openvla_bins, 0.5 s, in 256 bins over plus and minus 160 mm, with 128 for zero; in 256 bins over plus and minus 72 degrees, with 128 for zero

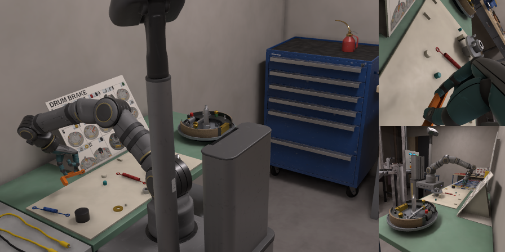R -406 157 1586, 11 96 27, 82 -24 52, 12, tips 13 21 104, 13 53 106, 5 37 57. Base. Camera 1689, -3 -92 -38

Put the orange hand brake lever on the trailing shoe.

128 128 128 128 128 128 0 129 128 128 128 128 128 128 128 128 128 68 128
